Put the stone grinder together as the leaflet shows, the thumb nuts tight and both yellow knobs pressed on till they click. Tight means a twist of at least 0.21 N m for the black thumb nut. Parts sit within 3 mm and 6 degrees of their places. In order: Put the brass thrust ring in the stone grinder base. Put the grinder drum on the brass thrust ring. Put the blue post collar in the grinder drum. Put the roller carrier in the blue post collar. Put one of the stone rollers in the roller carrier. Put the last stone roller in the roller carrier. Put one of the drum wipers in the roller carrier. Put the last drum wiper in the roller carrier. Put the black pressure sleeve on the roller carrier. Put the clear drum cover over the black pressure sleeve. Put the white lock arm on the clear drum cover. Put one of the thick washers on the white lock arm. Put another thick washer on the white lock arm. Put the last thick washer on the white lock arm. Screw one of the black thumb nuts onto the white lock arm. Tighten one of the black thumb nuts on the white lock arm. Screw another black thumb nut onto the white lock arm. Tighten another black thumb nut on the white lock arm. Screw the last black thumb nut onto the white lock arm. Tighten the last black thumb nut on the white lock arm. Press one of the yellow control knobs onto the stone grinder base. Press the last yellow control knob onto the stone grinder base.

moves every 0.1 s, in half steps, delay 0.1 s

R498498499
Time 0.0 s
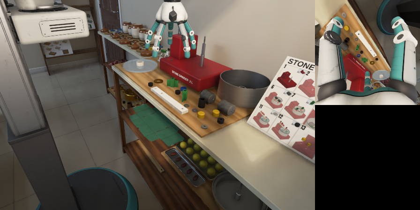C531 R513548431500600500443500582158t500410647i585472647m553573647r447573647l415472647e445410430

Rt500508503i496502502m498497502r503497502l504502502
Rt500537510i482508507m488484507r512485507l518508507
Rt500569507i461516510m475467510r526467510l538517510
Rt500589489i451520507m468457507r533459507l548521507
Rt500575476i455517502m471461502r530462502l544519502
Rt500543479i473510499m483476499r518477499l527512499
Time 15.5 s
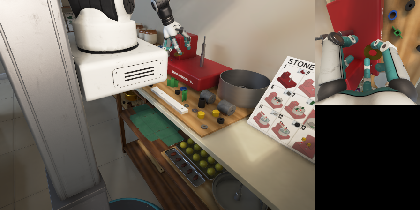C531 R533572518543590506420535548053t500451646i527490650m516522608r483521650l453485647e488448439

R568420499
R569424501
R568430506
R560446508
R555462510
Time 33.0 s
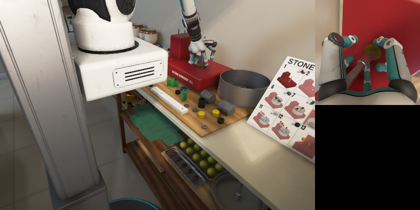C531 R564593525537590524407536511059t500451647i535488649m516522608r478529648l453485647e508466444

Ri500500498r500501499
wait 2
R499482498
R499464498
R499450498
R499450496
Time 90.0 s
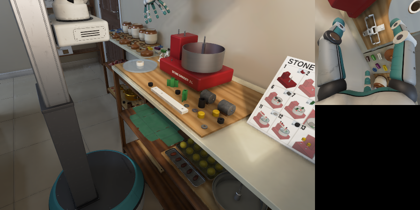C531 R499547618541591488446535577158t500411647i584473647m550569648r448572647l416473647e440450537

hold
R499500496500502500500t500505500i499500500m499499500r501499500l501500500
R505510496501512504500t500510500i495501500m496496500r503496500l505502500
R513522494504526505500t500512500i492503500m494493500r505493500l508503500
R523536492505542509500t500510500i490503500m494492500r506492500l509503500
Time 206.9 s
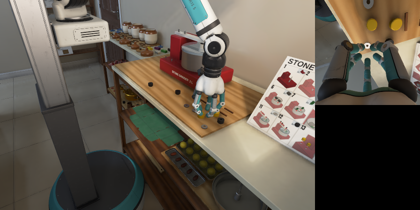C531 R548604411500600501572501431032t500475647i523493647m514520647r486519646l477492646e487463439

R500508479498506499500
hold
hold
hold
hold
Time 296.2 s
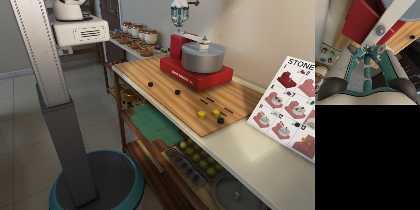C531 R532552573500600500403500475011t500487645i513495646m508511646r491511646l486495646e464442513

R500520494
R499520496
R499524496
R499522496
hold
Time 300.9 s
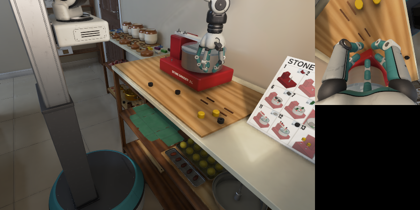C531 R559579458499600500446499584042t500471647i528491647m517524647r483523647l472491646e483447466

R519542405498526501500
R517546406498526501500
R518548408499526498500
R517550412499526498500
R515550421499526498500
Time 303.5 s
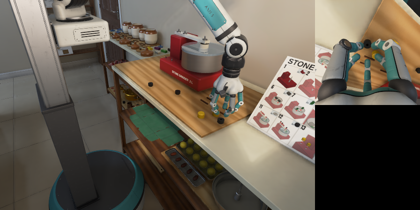C531 R567607419500600500486500599042t500471647i528491647m517524647r483523647l472491646e495476444

R497544497500500500500
R498534499
R498522501
R496508501
hold
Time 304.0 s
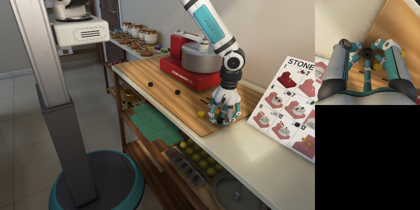C531 R566617418500600500486500599042t500471647i528491647m517524647r483523647l472491646e497484443

hold
R498498501t500505500i496501500m498496500r503496500l503501500
Rt500508500i493502500m496494500r505494500l506502500
Rt500510500i490503500m494491500r506491500l509503500
Ri495502499m496495499r504495499l510503500
Rt500505499i494502499m496495499r504495499l505502500
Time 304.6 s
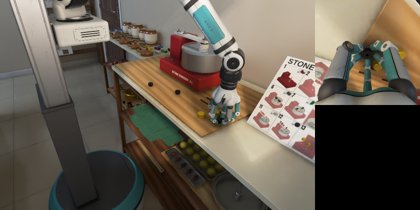C531 R566617418500600500486500599028t500479647i522493647m514518647r487518647l477493647e497484443

Rt500502499i499501500m498498499r502498499
Rt500508496i490503496m493491495r506491495l508503495
Rt500514493i483506490m489484489r511484489l516505490
Rt500518490i477508485m485479485r515479485l521507486
Rm486480485
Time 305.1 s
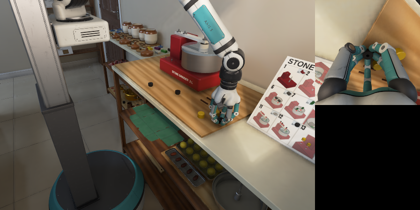C531 R566617418500600500486500599022t500482647i518494647m512516647r489516647l482494646e497484443

Ri479507487
Rt500516491r514480486l519507488
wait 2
R497482505500496500500
R497464511500490500500
R496450530500482500500
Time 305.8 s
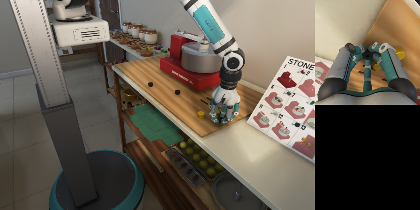C531 R566616418500600500485500599022t500482647i518494646m511516647r489516647l483494646e497483443

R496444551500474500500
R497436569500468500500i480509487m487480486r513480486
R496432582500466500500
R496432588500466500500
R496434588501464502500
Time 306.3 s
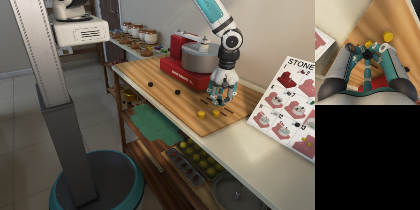C531 R566601433500600500461500592022t500482647i518494646m511516647r489516647l483494646e494468451

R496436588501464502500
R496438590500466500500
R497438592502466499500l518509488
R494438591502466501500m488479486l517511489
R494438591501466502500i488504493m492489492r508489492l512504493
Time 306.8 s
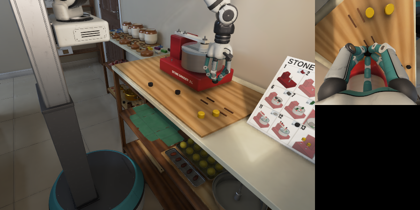C531 R565584457500600499434500575004t500490643i509497641m506508642r494508642l490497641e489454465

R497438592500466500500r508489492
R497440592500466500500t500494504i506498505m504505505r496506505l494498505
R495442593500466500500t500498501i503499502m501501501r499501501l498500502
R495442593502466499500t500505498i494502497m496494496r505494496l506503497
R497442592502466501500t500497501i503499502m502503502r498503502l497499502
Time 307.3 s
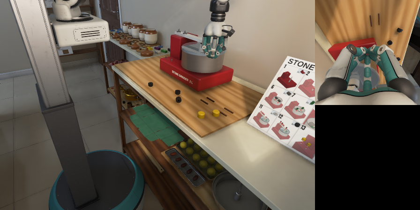C531 R564568482500600499413501550010t500487645i512496644m507510645r492510645l488496644e482446477

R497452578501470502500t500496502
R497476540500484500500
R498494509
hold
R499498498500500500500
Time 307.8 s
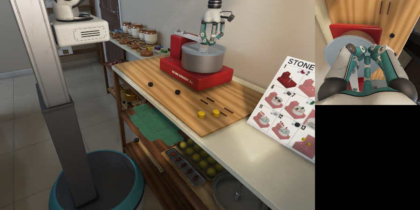C531 R564559498500600499405500532015t500484646i514495646m509513647r491513647l485495646e478443483

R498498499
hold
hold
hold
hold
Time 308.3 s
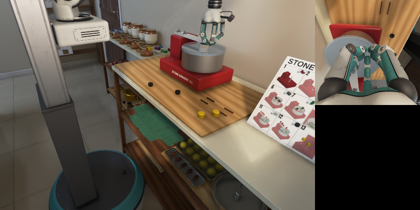C531 R564559498500600499405500532016t500484646i515495646m509513647r490513647l485495646e478443483

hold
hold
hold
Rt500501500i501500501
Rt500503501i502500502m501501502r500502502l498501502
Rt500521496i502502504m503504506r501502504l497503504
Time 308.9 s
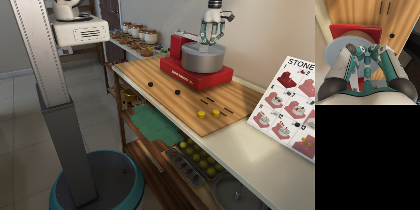C531 R564559497500600499405500532016t500484646i515495646m509513647r490513647l485495646e478443483

Rt500535487i509501507m503505507r497508507l490502508
Rt500531486i508501507m503505505r496508507l489502507
Rt500519490m500500502r498504504l495502504
Rt500508495m500500501r500501501l499501501
Rt500504497m500501501
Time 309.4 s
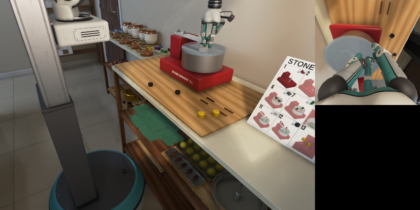C531 R564559497500600499405500532031t500520634i526496656m514519654r486523656l473498655e478443483

Rt500498501i494501495m499499496r505493494l509502494
Rt500493505i495499482m498497482r502495483l506498483
Rt500483511i499496464m499498464r498499465l501495464
Rt500480513i507494462m503503459r493506463l492492463
Rt500481512i510495472m504508474
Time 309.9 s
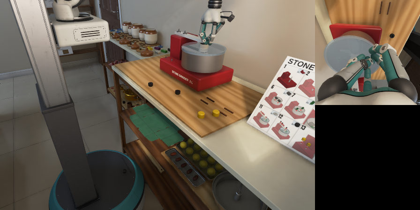C531 R564559497500600499405500532021t500520634i515497637m511513638r489513638l485498636e478443483

Rm502507488r498506487
Rt500495502i504499495m503504498r498504497l496498497
Rt500498501m502503497r499502496l498499496
Rt500493503i497501501l503501501
Rt500493503m500501498l503501501
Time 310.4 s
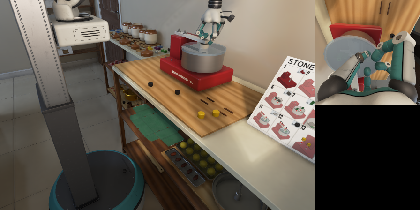C531 R564559497500600499405500532019t500500646i525492608m516521610r484521611l475491610e478443483

Rt500493503l503501501
Rt500492502i496501501l503501501
Rt500492502l503501501
Rt500492502i496501501l503501501
Rt500492502i496501501l503501501
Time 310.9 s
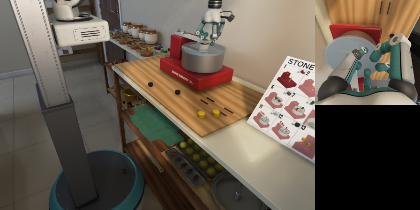C531 R564559497500600499405500532028t500489650i520493610m516522608r484522608l479493612e478443483

Rt500492502i496501501l504501501
Rt500492501i496501501l504502501
Rt500492501i496502501l504502501
Rt500492501i496502501l504502501
Rt500492501i496501501l504501501
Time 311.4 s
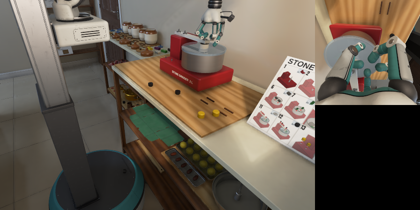C531 R564559497500600499405500532036t500476653i515495612m516522608r484522608l484495614e478443483

Rt500492500i496501501l504501501
Rt500492500i497501501l504501501
Rt500492500i499501502l502501501
Rt500492500i500500503l501500502
Rt500492500l500500503
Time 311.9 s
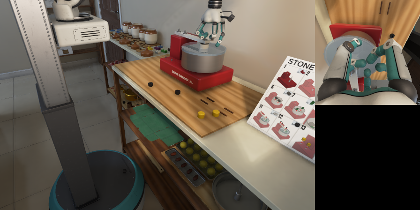C531 R564559497500600499405500532045t500463654i510497614m516522608r484522608l489497616e478443483

R499500498t500492499i500500503
Rt500492499i500500503l500500503
R498498499t500493499i501500503l499500503
Rt500492499i496501500l504501500
R498498499t500493498i496501500l504501500
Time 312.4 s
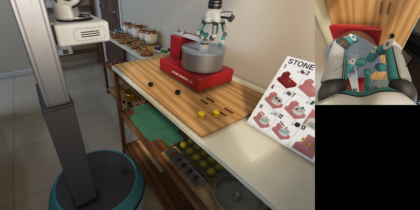C531 R564559497500600499405500532053t500451653i510497619m516522608r484522608l489496620e479443483

Rt500515499i502499503l498499503
Rt500512500i504499505l496499504
Rt500516498l496499505
Rt500517496i502499504
Rt500516496i502499503l498500503
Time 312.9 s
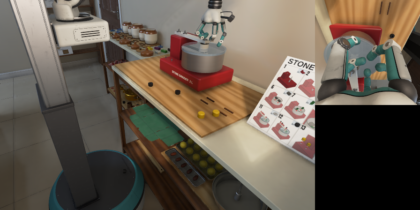C531 R564559497500600499405500532047t500460651i511496623m516522608r484522608l488496624e479443483

Rt500516495i502499503l498499503
Rt500515494i502500503l498499503
Rt500515493i501500503l499499503
Rt500513494i501500503l499500503
Rt500511495i501500503l499500503
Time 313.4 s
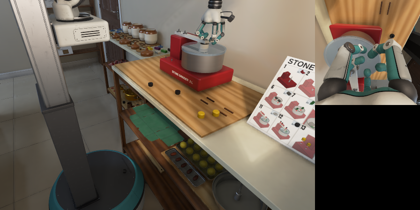C531 R564559497500600499405500532029t500486643i514496628m516522608r484522608l486495629e479443483

Rt500510495i502499503l498500503
Rt500515491i503499505l497499505
R491496498500510500500t500517489i503499505l497499505
R482494495499524498500t500516488i503499505l497499505
R473490493499540498500t500510492i503499504l496499504
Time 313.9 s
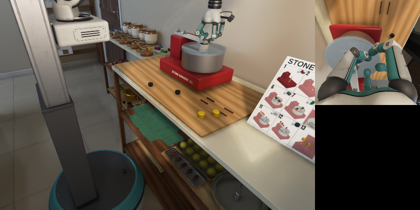C531 R563559497500600499406500534025t500507631i517495634m516522608r484522608l482494635e478442483

R462486492499556498500t500505496i504499504l496499504
R457486489499566496500i504499504l496498504
R456486490497568497500i504499504l496498504
R454486490498568499500i504499504l496499504
R456486490498570499500i504499504l496499504
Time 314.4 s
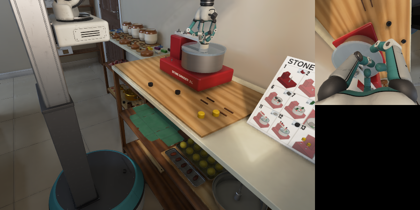C531 R554557495502600497435503576032t500517623i523493641m516522608r484522608l477492642e471435482

R456486490496570499500i504498504l496499503
R456484490496570499500i504498503l497499502
R456484490496570501500
R456486490496570501500
R456486490496570501500
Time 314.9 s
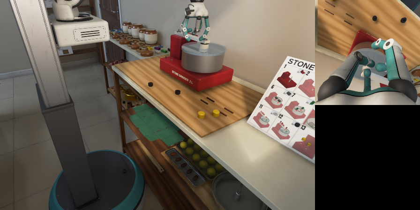C531 R542553492500600493495507600032t500518623i529491646m516522608r484522608l471491646e462429481

R456486490498570501500
R456486490498570501500
R457486487497570503500
R457486487497570503500
R457486489497570503500
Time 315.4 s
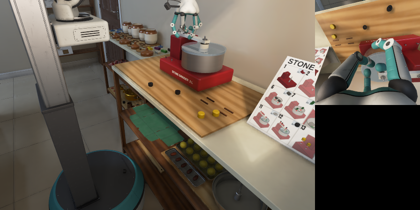C531 R531549490495600492557510582032t500518623i529490646m516522608r484522608l471491646e455425479

R456484490497568503500
R457486489499566504500
R462488490499560502500
R468490490499550502500
R475492492501536502500
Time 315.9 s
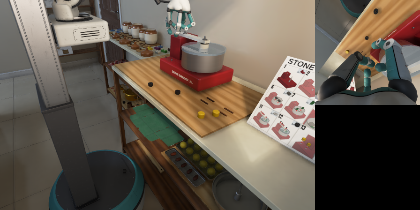C531 R520546487488599495593513533032t500518623i529490646m516522608r484522608l471491646e448422477

R484494494501524502500
R493496496501512502500
R498498499
hold
R498500499500500500500
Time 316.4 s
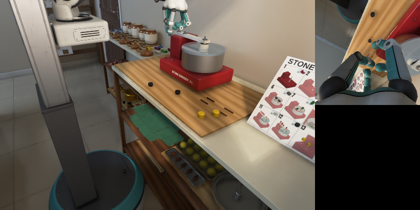C531 R516545486486599498598514514032t500518623i529490646m516522608r484522608l471491646e445421476

hold
B500500497
R499498498 B500500490
B500500480
B500500471
B500500462
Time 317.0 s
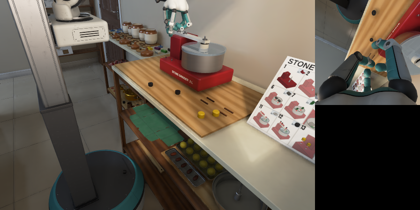C531 R517545482486599499599514510032t500518623i529490646m516522608r484522608l471491646e445421475

B500500454
B500500447
B500500440
B500500433
B500500428
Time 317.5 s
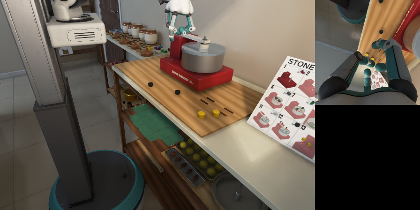C531 R518545459486599501599514491032t500518623i529490646m516522608r484522608l471491646e447421467

B500500424
B500500421
B500500419
B500500418
B500500418
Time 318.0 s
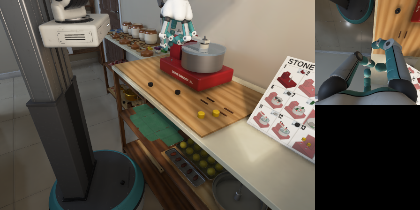C531 R512545426487599505592514463032t500518623i529490646m516522608r484522608l471491646e446421454

B500500419
B500500422
B500500426
B500500430
B500500436
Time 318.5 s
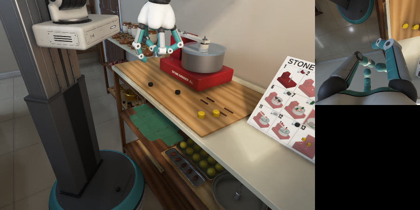C531 R496545396489599509577514438032t500518623i529490646m516522608r484522608l471491646e441421442

B500500442
B500500449
B500500458
B500500467
B500500475
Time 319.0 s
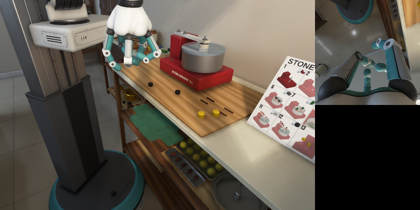C531 R482545379491599511564514424032t500518623i529490646m516522608r484522608l471491646e436421434

B500500484
hold
hold
hold
R498500501 B500500500
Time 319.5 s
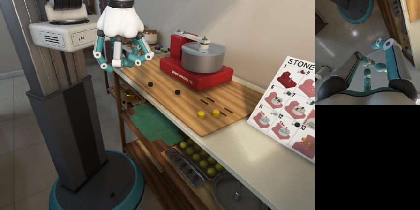C531 R478545376491599511561514422032t500518623i529490646m516522608r484522608l471491646e434421433

R498504501
R498512501e500514500
R498518501e499522502
R498524501e499528502
R498528501e498532501
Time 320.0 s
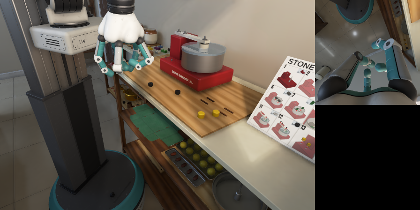C531 R478548376491599511561514422032t500518623i529490646m516522608r484522608l471491646e434423433

R496536501e500538500
R498542501e499540498
R498548501e503542495
R498548501e503542495
R498542501e500540500
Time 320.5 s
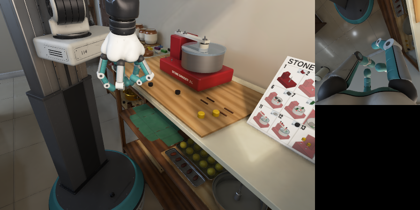C531 R478560376491599511561514422032t500518623i529490646m516522608r484522608l471491646e435433432

R498538501e500540500
R496538501e500540500
R496538501e500540500
R498536501e498540501
R498538501e500540500
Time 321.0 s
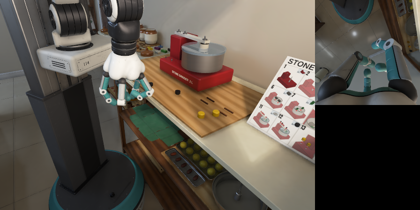C531 R478571376491599511561514422032t500518623i529490646m516522608r484522608l471491646e435444432

R498538501e500540500
R498540501e500540500
R498538501e500540500
R498538501e500540500
R498536501e498540501
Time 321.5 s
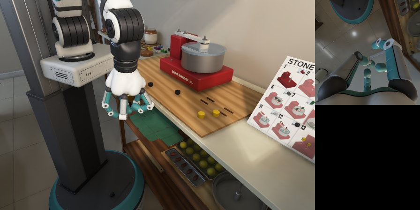C531 R478582376491599511561514422032t500518623i529490646m516522608r484522608l471491646e435455432

R498538501e498540501
R498538501e498540501
R498542501e500542500
R498540501e500542500
R498540501e500542500
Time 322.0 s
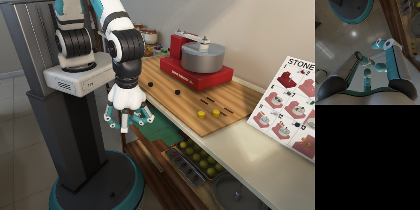C531 R478593376491599511561514422032t500518623i529490646m516522608r484522608l471491646e435466432

R498538501e498542501
R498542501e500542500
R498540501e500542500
R498542501e500542500
R498540501e500542500
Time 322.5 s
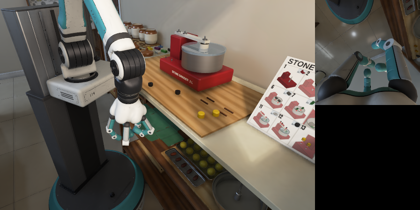C531 R478604376491599511561514422032t500518623i529490646m516522608r484522608l471491646e435478432

R498538501e500542500
R498540501e500542500
R498542501e500542500
R498540501e500542500
R498538501e500542500
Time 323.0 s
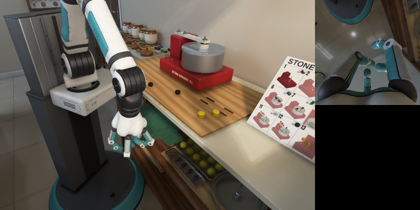C531 R478616376491599511561514422032t500518623i529490646m516522608r484522608l471491646e435489432

R498538501e500542500
R498542501e500542500
R498540501e500542500
R498540501e500542500
R498538501e500542500
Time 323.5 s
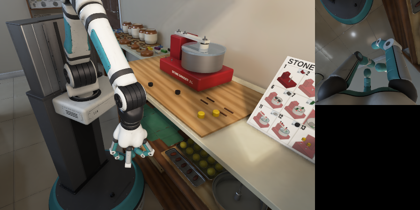C531 R478627376491599511561514422032t500518623i529490646m516522608r484522608l471491646e435500432

R498540501e500542500
R500542500e500542500
R500542500e500542500
R498538501e498542501
R498534501e497540503
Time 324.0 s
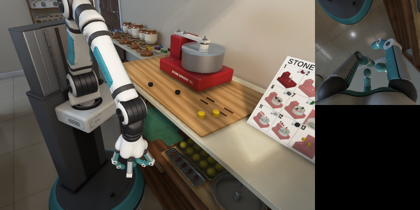C531 R478638376491599511561514422032t500518623i529490646m516522608r484522608l471491646e435512432

R498528501e495538505
R498522501e497530503
R498516501e498518501
R498510501e501510498
hold
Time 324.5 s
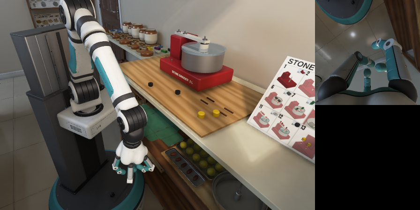C531 R478645376491599511561514422032t500518623i529490646m516522608r484522608l471491646e434520433

hold
R497520503502500501500
R495544504
R491570507505500505500
R488588510508500506500
